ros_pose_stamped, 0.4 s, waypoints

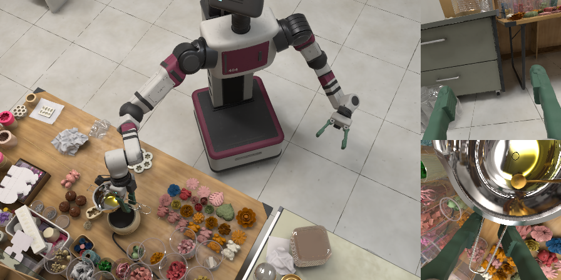R 497 -543 650, 38 -7 -92, -73 58 -35, 22. L 371 307 459, 71 -70 -7, -70 -71 9, 100. Camera 1061 -321 2018, -47 8 -88, 26 97 -5
right_pose: {position: {x: 0.4968, y: -0.5433, z: 0.6501}, orientation: {x: -0.441, y: 0.875, z: -0.118, w: 0.159}}
right_gripper: {position: 0.0224}
left_pose: {position: {x: 0.3713, y: 0.3068, z: 0.4593}, orientation: {x: 0.688, y: -0.247, z: 0.618, w: 0.288}}
left_gripper: {position: 0.1000}

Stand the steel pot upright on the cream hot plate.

right_pose: {position: {x: 0.5276, y: -0.5309, z: 0.6449}, orientation: {x: -0.469, y: 0.875, z: -0.027, w: 0.119}}
right_gripper: {position: 0.0128}
left_pose: {position: {x: 0.3713, y: 0.3069, z: 0.4593}, orientation: {x: 0.688, y: -0.247, z: 0.618, w: 0.288}}
